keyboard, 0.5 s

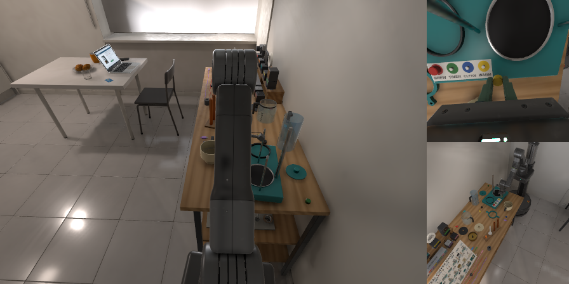R 118 684 691, -1 100 0, -11 0 -99, 21. Base. Camera 780, 0 64 77, 100 0 0

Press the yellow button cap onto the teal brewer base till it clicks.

> d26 f3 w27 e1 x21
